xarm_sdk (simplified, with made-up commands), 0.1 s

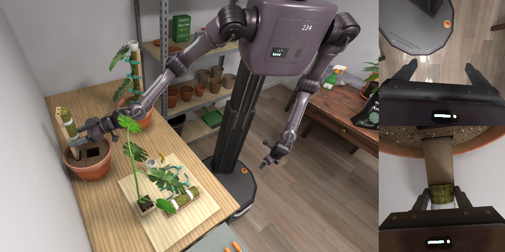R 251 -853 1016, 28 -92 -27, 96 29 0, 56. L 141 168 666, -27 9 -96, -44 88 20, 110. Base. Camera 870 -473 1665, -72 12 -68, 9 99 8
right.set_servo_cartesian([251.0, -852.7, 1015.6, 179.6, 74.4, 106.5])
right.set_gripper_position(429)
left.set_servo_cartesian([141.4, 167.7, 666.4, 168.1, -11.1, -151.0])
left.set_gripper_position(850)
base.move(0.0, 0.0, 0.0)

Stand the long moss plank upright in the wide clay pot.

right.set_servo_cartesian([250.9, -852.7, 1008.3, 179.5, 74.3, 106.4])
right.set_gripper_position(353)
left.set_servo_cartesian([141.2, 167.5, 666.5, 168.1, -11.2, -151.1])
base.move(-0.1, -0.1, 0.0)
